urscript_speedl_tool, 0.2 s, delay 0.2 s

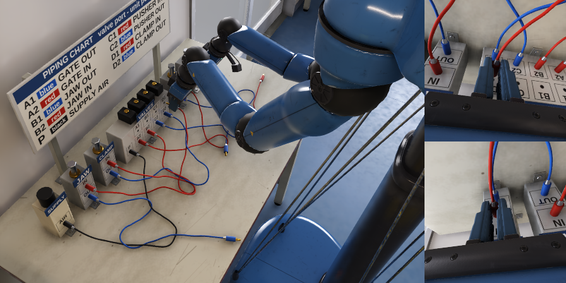R 10 934 1123, -32 93 18, -49 0 -87, 12. L -81 931 959, -30 94 16, -49 0 -87, 12. Base. Camera 1030, 3 76 65, 100 -4 0

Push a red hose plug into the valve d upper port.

speedl(in_tool([0.000, 0.000, 0.000, 0.00, 0.00, 0.00]), a=5) # right
rq_move(235) # right
speedl(in_tool([0.000, 0.000, 0.000, 0.00, 0.00, 0.00]), a=5) # left
rq_move(236) # left
set_base([0.000, 0.000, 0.00])
